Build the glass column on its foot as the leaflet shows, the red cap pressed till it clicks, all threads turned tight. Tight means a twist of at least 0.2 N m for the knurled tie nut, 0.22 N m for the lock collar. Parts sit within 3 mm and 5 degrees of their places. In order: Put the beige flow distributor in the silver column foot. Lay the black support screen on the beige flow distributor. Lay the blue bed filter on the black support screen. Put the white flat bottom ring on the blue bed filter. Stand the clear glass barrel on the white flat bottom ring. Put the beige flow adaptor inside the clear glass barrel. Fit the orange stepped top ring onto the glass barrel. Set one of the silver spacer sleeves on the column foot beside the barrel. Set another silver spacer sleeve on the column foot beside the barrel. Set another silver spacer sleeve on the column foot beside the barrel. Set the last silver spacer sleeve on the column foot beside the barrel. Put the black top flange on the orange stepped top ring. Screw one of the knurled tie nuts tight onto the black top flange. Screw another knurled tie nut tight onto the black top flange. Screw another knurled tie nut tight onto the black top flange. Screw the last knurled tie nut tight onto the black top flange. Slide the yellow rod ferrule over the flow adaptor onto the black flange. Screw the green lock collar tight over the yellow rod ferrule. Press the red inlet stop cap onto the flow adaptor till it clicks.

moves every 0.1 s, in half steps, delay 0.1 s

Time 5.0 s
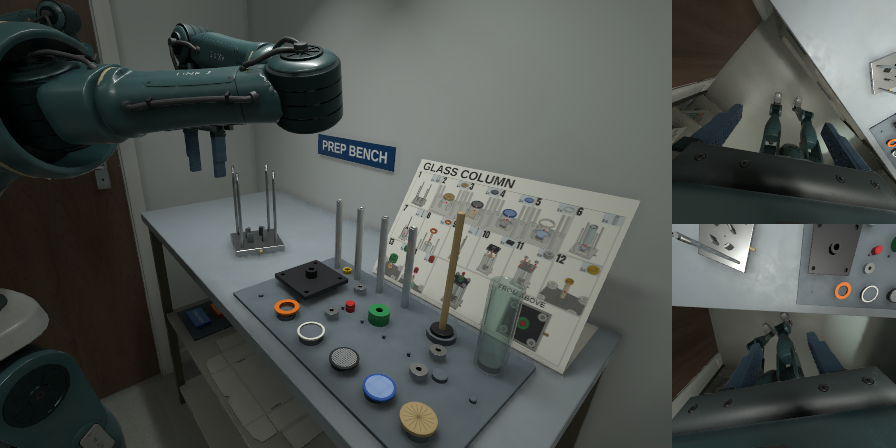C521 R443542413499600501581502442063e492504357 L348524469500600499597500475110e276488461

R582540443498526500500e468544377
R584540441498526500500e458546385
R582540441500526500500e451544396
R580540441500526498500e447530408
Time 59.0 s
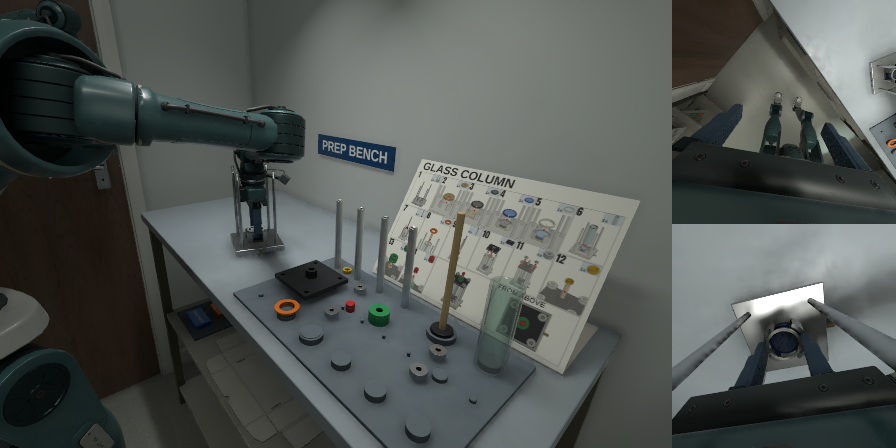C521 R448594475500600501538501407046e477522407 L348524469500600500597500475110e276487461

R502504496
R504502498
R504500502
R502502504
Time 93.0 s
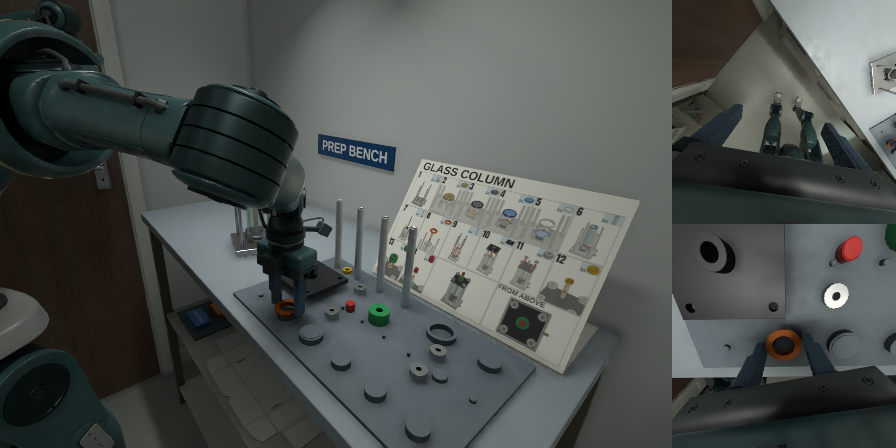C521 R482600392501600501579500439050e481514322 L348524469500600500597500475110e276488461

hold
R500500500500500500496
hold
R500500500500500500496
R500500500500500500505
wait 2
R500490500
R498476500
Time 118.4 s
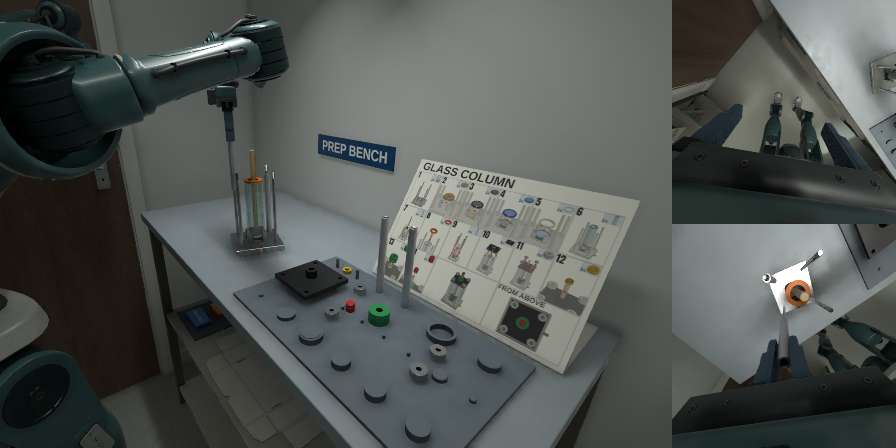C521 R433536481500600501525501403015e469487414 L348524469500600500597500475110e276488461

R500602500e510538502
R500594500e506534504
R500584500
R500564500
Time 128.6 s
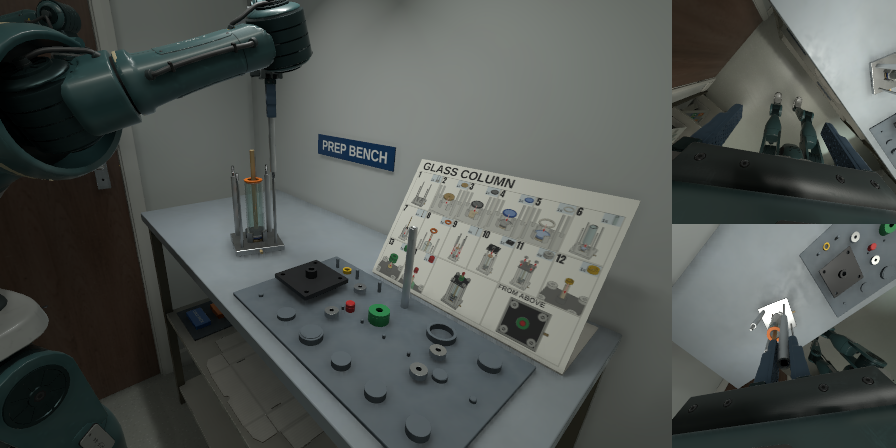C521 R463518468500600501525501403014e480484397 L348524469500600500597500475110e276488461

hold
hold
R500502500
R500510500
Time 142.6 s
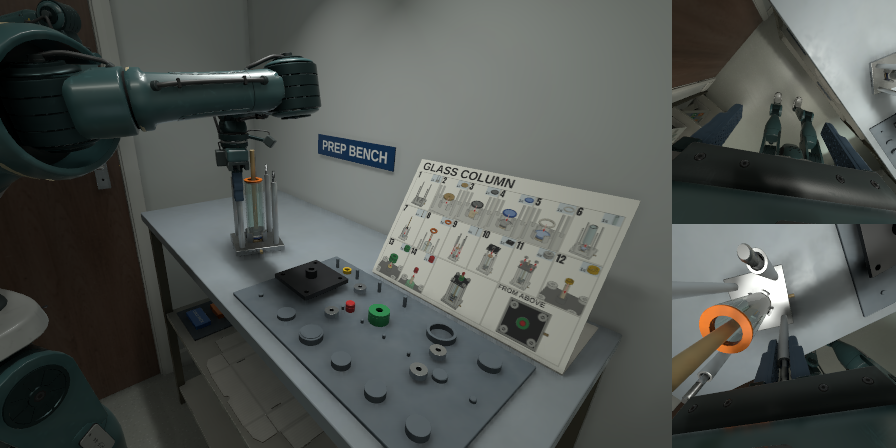C521 R442567460500600501538501407014e484502397 L348524469500600500597500475110e276488461

hold
hold
hold
R500498500
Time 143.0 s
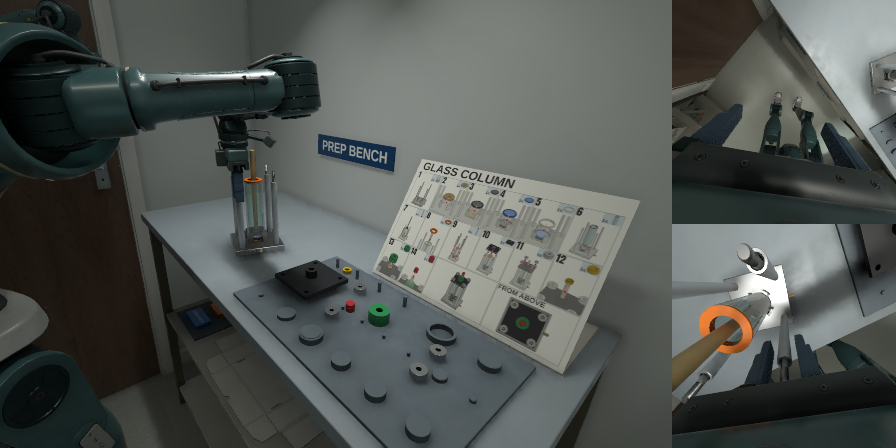C521 R442567460500600501538501407030e484502397 L348524469500600500597500475110e276488461

R500490500
R500478500
R500456500e500474494
R500434500
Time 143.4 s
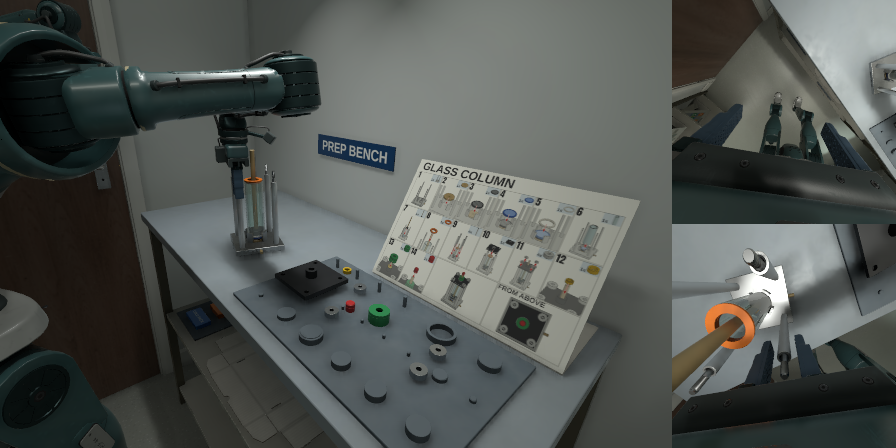C521 R442564460500600501538501407030e484501397 L348524469500600500597500475110e276488461

R500414498
R506408494
R531440473
R556486450500500500516
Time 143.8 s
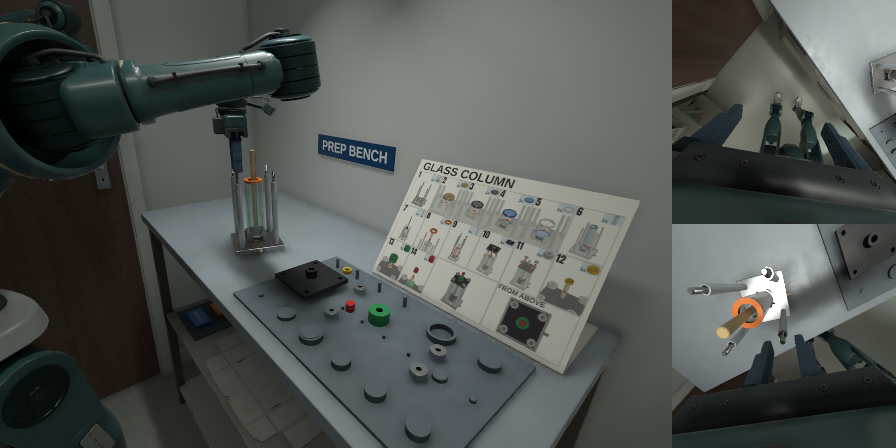C521 R443547459500600501538501407030e484494395 L348524469500600500597500475110e276488461

R572526438
R570548440
R566562442
R564566444
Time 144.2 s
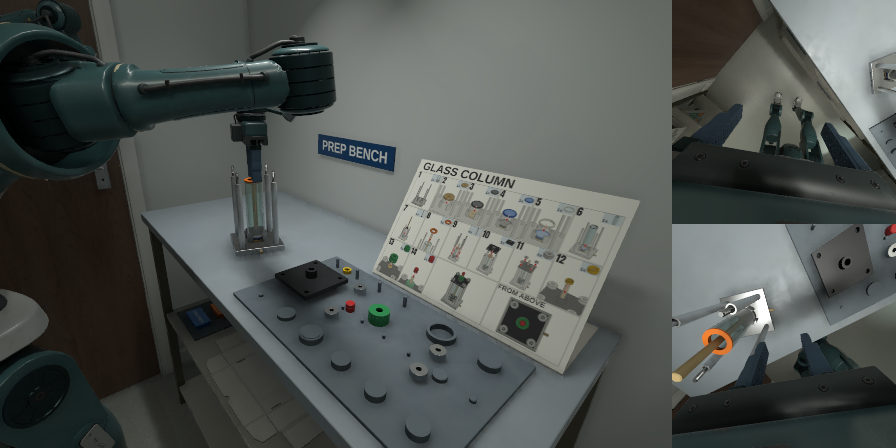C521 R457553447500600502538501407046e490499380 L348524469500600500597500475110e276488461

R564564444
R564564444
R562564446
R562566446
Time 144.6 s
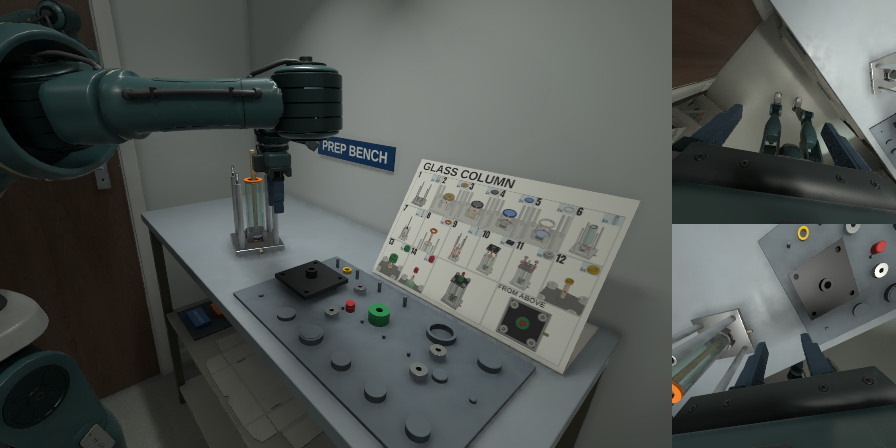C521 R471567435500600501538501407046e492506364 L348524469500600500597500475110e276488461

R564564446
R562562446
R554556452
R547546460500500500500
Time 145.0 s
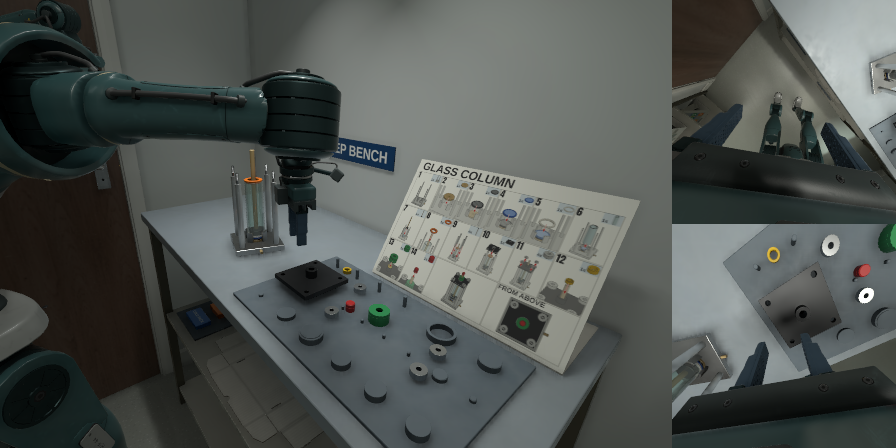C521 R484580424500600501538501407046e492510350 L348524469500600500597500475110e276488461

R533532471
R519520483
R508508494
R502502498
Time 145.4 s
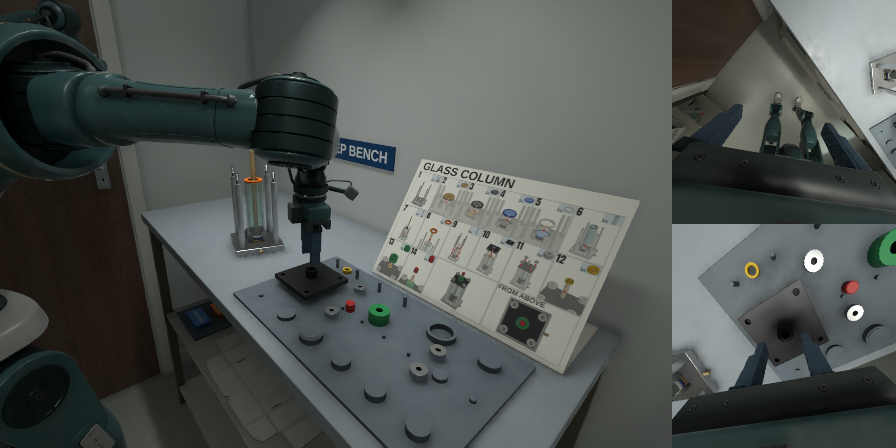C521 R491586418500600501538501407046e490511345 L348524469500600500597500475110e276488461

hold
hold
R500510500
R500522500
R500534500
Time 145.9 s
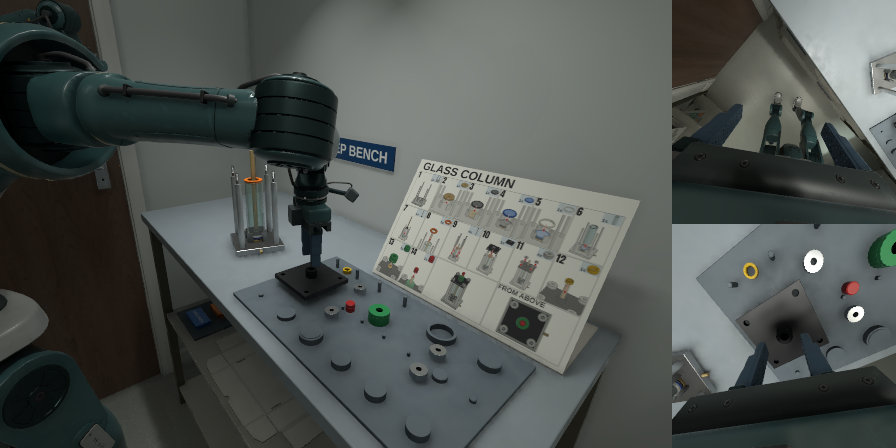C521 R491588418501600501538501407046e490511345 L348524469500600500597500475110e276488461

R500538502
R500536500
R500526500
R500514500
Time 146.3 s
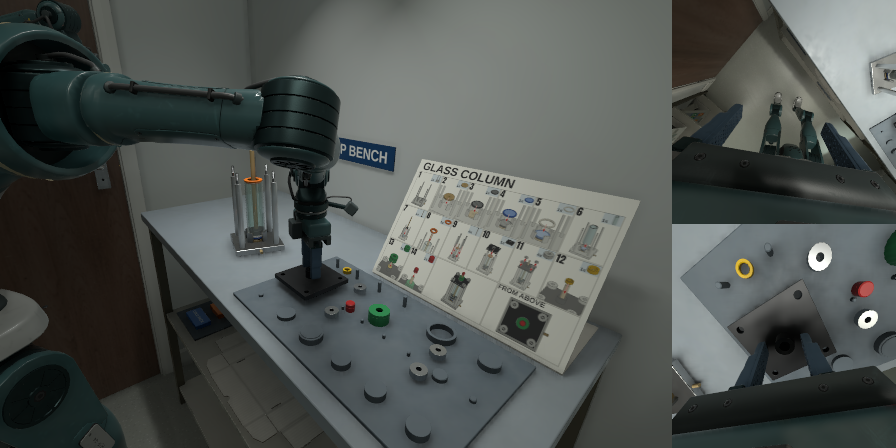C521 R491595418500600501538501407046e491511347 L348524469500600500597500475110e276488461

hold
hold
R500500500500500500460
R500500500500500500460
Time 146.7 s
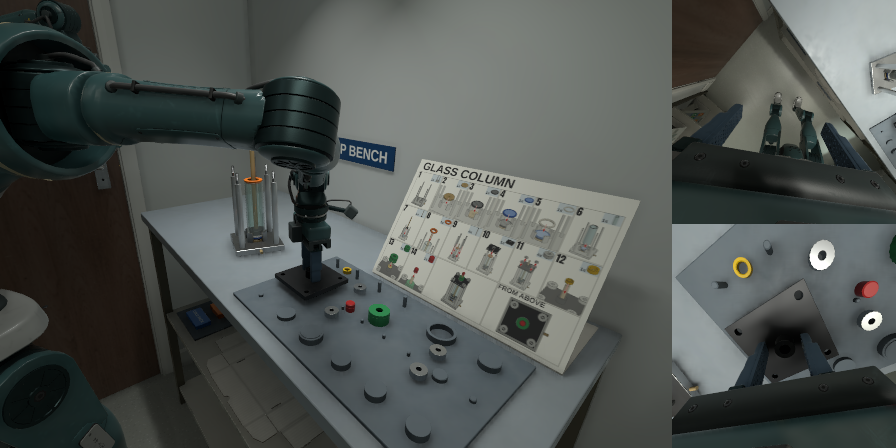C521 R491597418501600501538501407045e491511348 L348524469500600500597500475110e276488461

R500500500500500500460
hold
hold
hold
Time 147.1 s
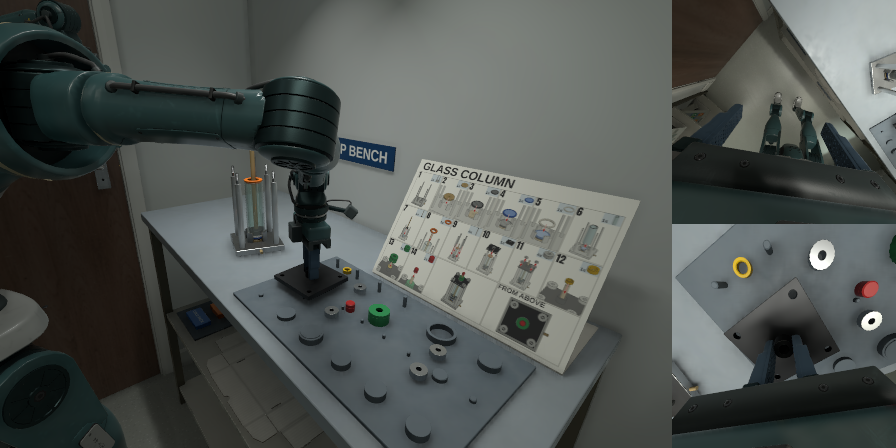C521 R491597418501600501538501407024e491511348 L348524469500600500597500475110e276488461

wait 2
R500488500
R500474500
R498448502
R494426508
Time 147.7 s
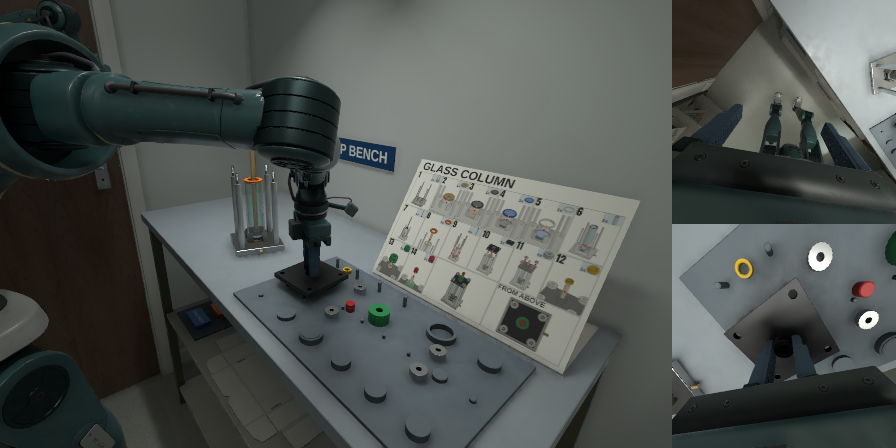C521 R491594418501600501538501407024e491511347 L348524469500600500597500475110e276488461

R483410525500504500500
R469406541500508500500
R460408551500510500500
R458408555500512500500
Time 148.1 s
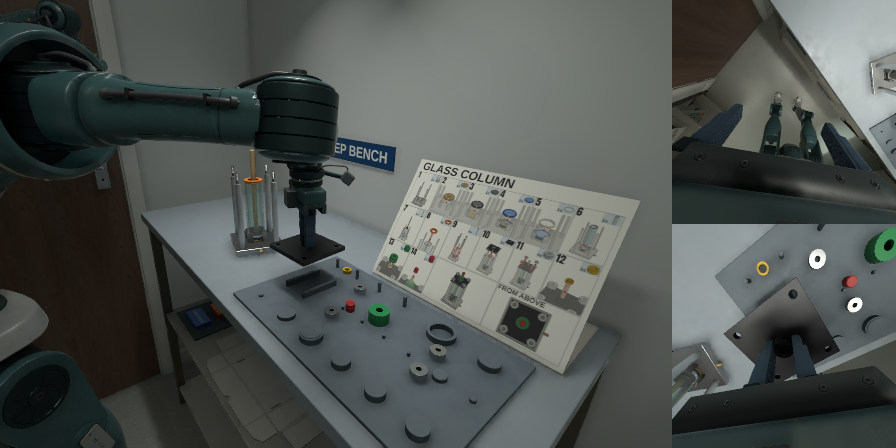C521 R487577423501600501535501406024e491510347 L348524469500600500597500475110e276488461

R458410557500512500500e506474562 Le500500500
R460412557500510502500e504466564
R460408557500510500500e500464568
R458412555500510500500e496466568
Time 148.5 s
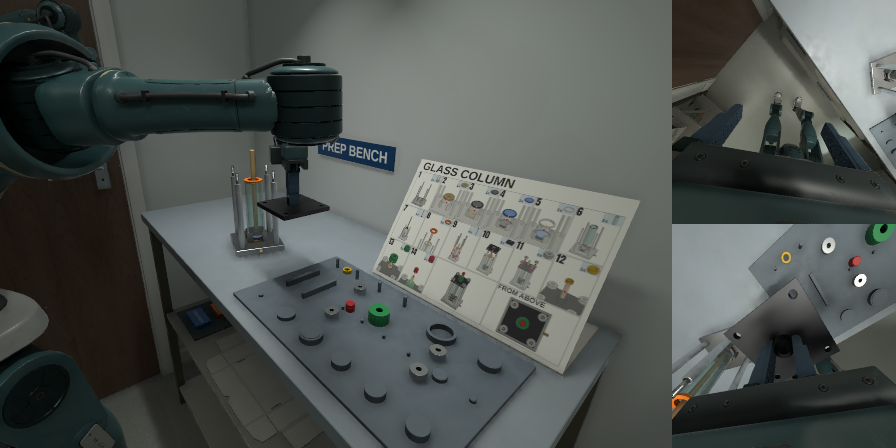C521 R478557435500600501527501404024e492505359 L348524469500600500597500475110e276488461

R456414559500510500500e490458574
R452418564500510500500
R448428570500512500500
R442440576500512500500
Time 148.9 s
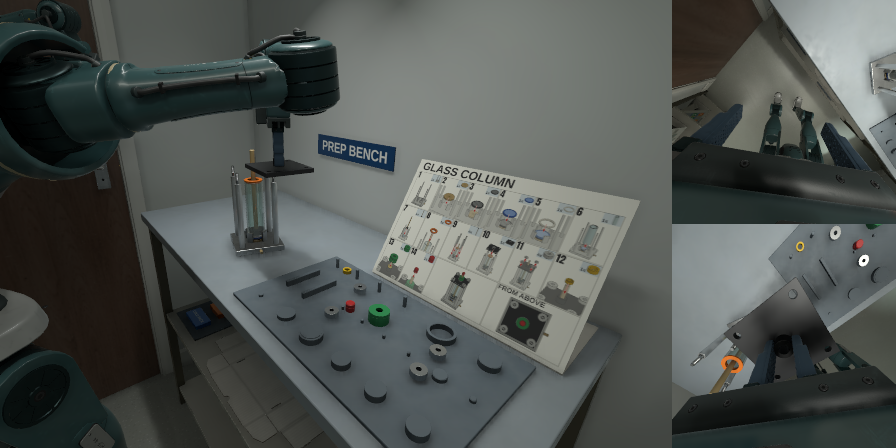C521 R469539447500600501520501402024e491497375 L348524469500600500597500475110e276488461

R439462584500510500500
R437482586502510500500
R441496580502510500500
R450502568502508500500
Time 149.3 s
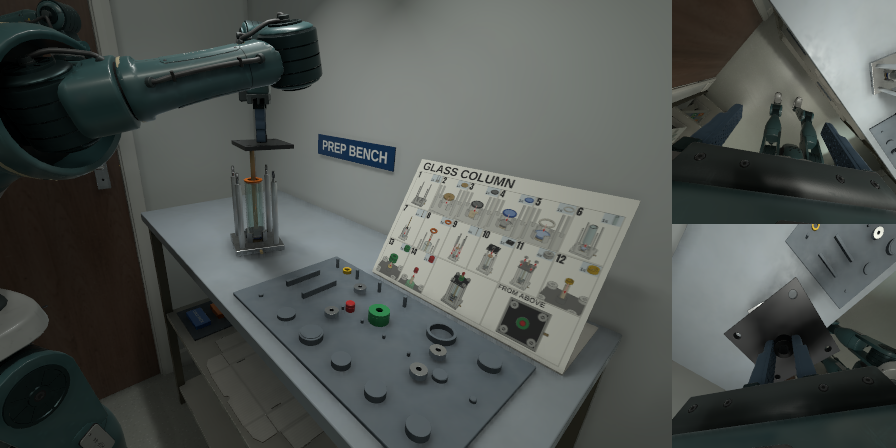C521 R456531464500600500512500401024e483490394 L348524469500600500597500475110e276488461

R467510545
R483516523500502500500e485496521
R494512508500502500500
hold
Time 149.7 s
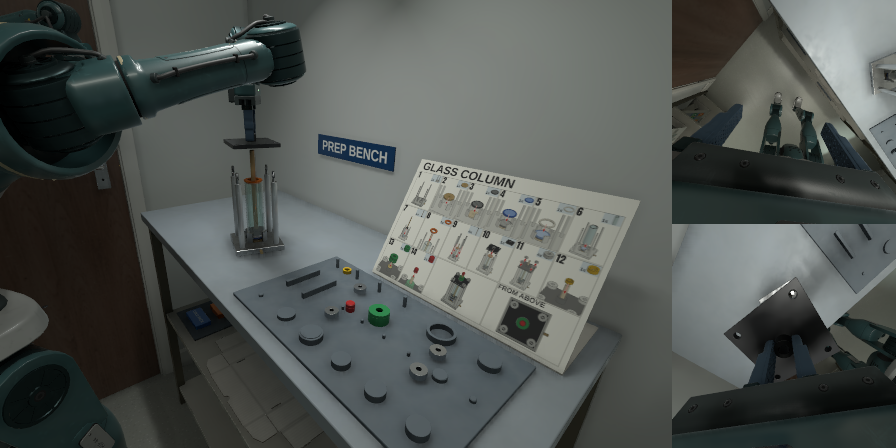C521 R448533474500600501508501400024e477489405 L348524469500600500597500475110e276488461

hold
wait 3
R502498498
hold
hold
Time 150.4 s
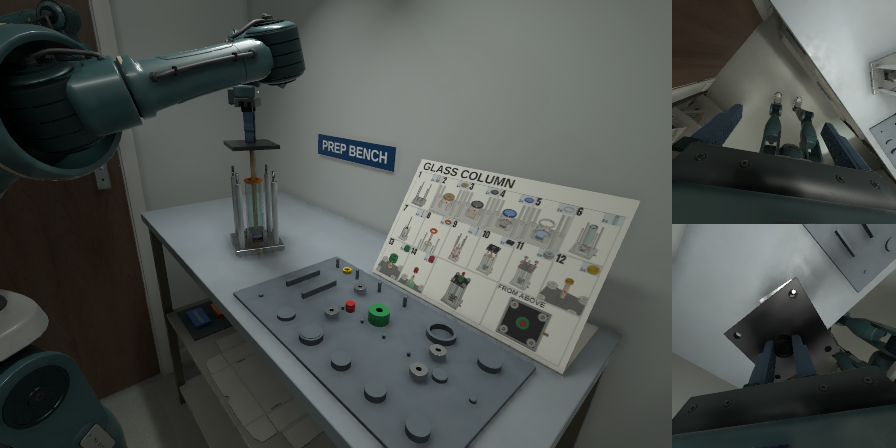C521 R448533475500600501507501400024e477488405 L348524469500600500597500475110e276488461

hold
R498500500500502500500
R498502500500506500500
R498504500500510500500
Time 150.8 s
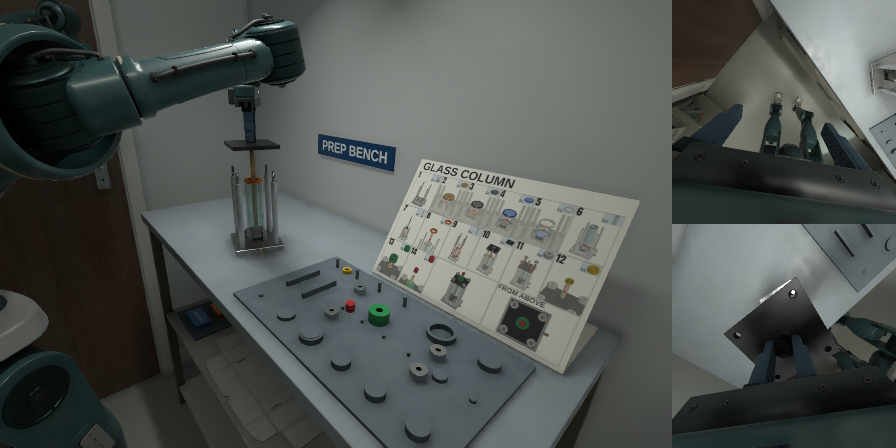C521 R448533474500600501506501400024e477488405 L348524469500600500597500475110e276488461

R500504498500512500500
R500506498500510500500
R500510500
R498510500
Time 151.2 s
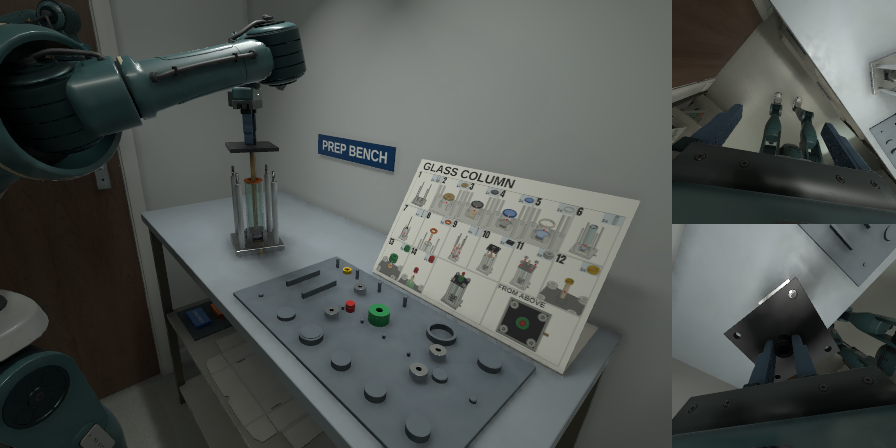C521 R448535474500600501499501400024e477489404 L348524469500600500597500475110e276488461

R498510500
R500510500
R500512500
R500510500
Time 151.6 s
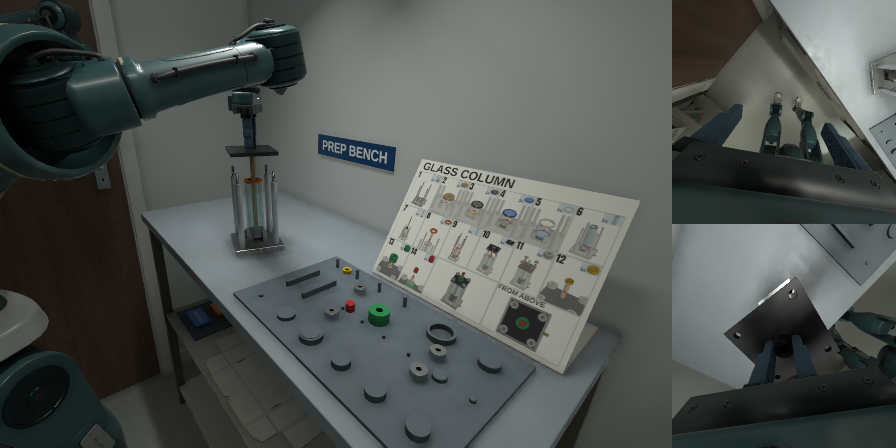C521 R448537474500600501499501400024e477490405 L348524469500600500597500475110e276488461

R500510500
R500510500
R500510500
R500510500
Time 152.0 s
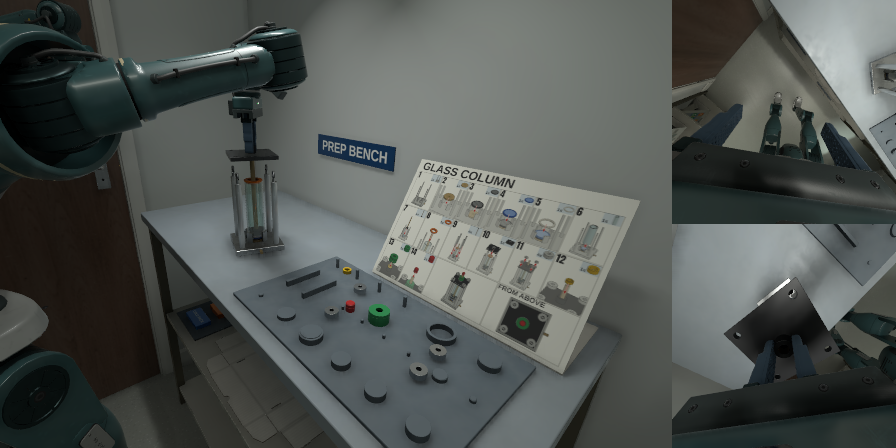C521 R448540474500600501499501400024e478491405 L348524469500600500597500475110e276488461

R500510500
R500510500
R500510498
R500512498
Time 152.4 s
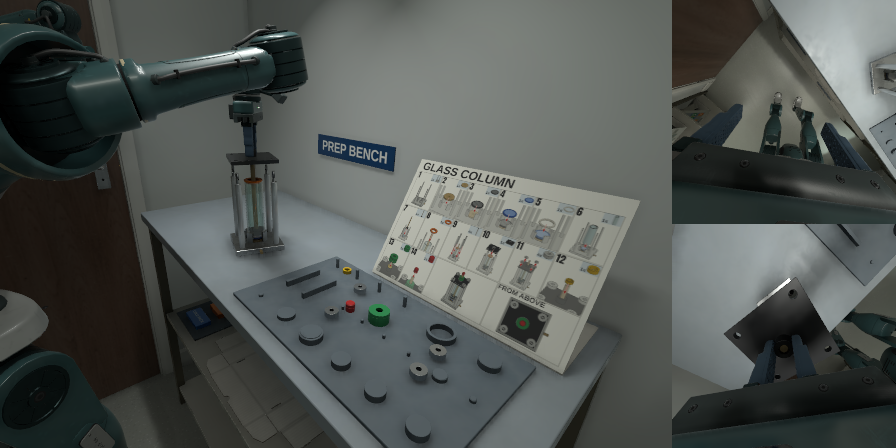C521 R448542475500600501499501400024e478492405 L348524469500600500597500475110e276488461

R500510500
R500510500
R500510500
R500510500
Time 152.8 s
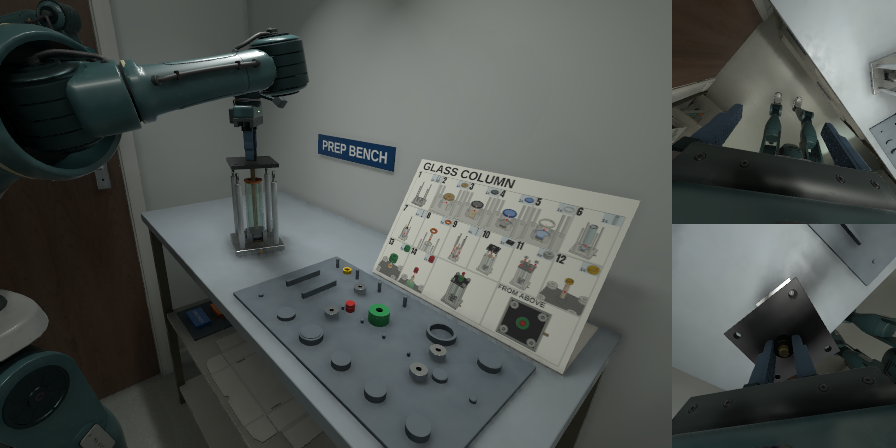C521 R448545474500600501499501400024e478493405 L348524469500600500597500475110e276488461

R500510500
R500512500
R500512500
R500510500
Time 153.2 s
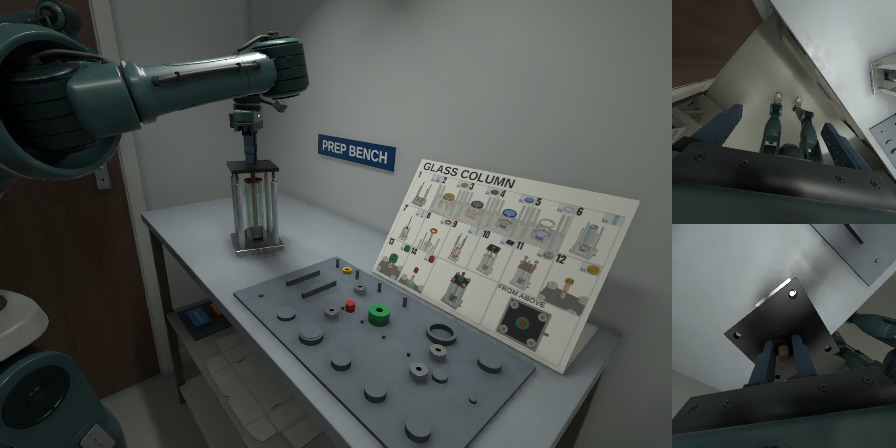C521 R448547474500600501499501400024e478494405 L348524469500600500597500475110e276488461

R500508500
hold
hold
hold
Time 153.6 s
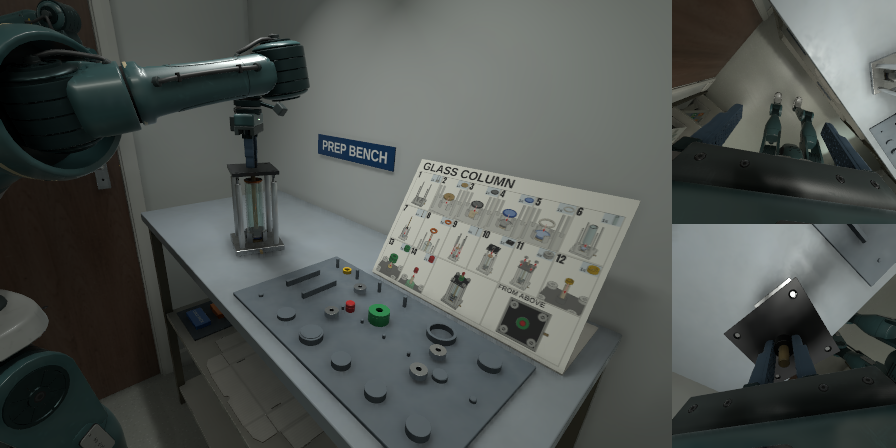C521 R448549474500600501499501400024e479495405 L348524469500600500597500475110e276488461

R498504500
R498510500
R500516500
R500518500
R500518500
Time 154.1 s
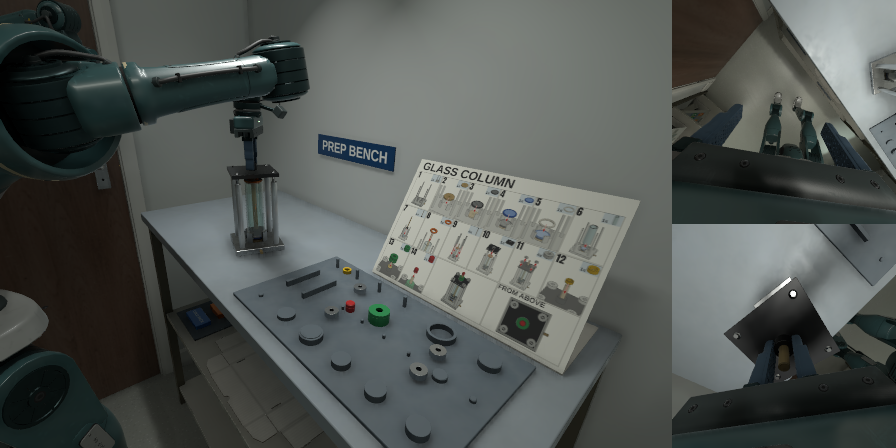C521 R448551475500600501499501400024e479496405 L348524469500600500597500475110e276488461

R500512500
R500506500
hold
hold
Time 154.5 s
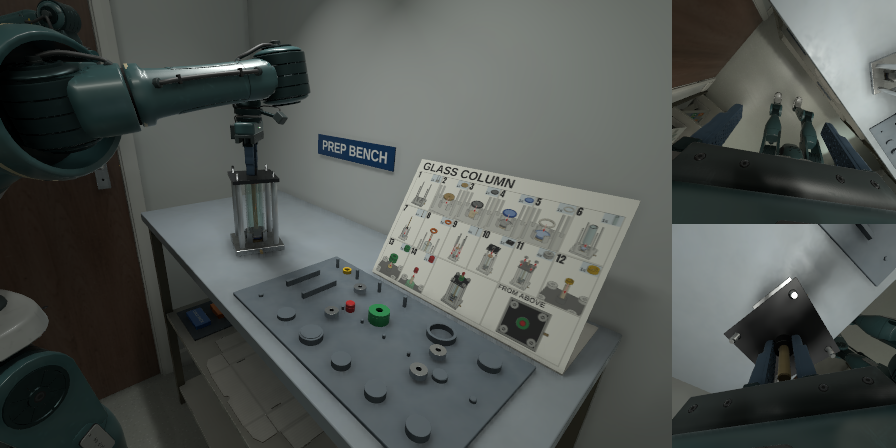C521 R448554475500600501499501400024e479497405 L348524469500600500597500475110e276488461

hold
R500500500500500500519
hold
hold
hold
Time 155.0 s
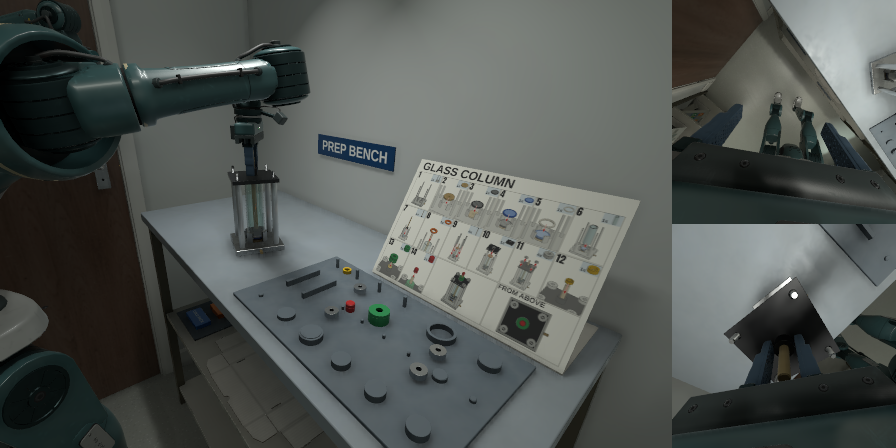C521 R448554475500600501499501400034e479497405 L348524469500600500597500475110e276488461

hold
hold
R500494500
R500482500
R500462500
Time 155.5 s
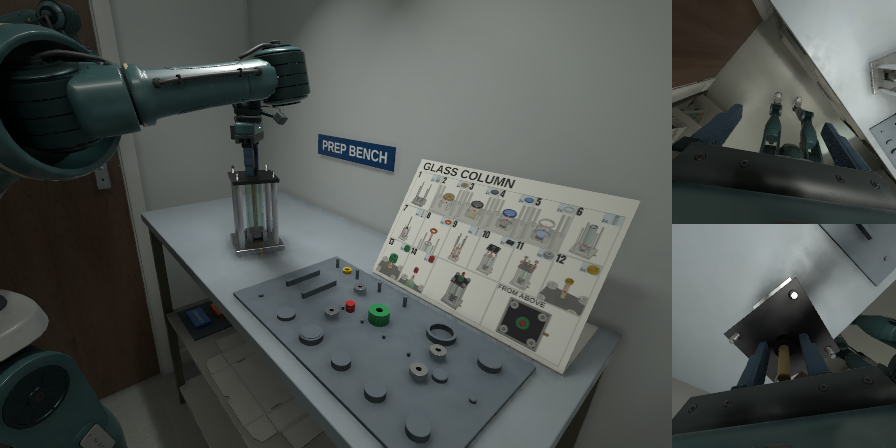C521 R448554475500600501499501400043e479497405 L348524469500600500597500475110e276488461

R500438500
R506420494e498464490
R517410483e501460482
R539434465
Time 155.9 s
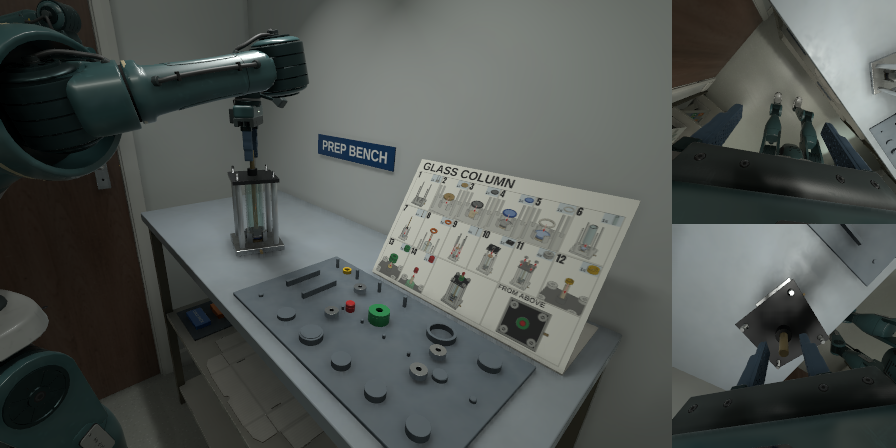C521 R448542474500600501499501400043e478492404 L348524469500600500597500475110e276488461

R562482444
R576528431
R574554434
R568566438
